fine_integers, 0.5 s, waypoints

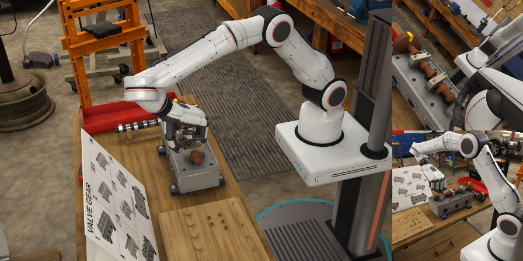R 560 92 152, 1 2 -100, -95 -32 -1, 0, tips 24 54 155, 27 79 157, 9 62 101, -14 57 90, -30 56 81. Base. Camera 758 1172 958, -17 -81 -56, -97 24 -5
55993,9223,15212,-25340,18220,134,0,2438,5398,15496,2651,7866,15683,900,6160,10100,-1398,5722,8998,-2996,5638,8097,0,0,0

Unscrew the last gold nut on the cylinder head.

55702,8884,15012,-31248,3303,130,0,2539,6146,15192,2743,7077,15369,908,6282,9480,-1391,5874,8464,-3003,5763,7705,13,-15,-9
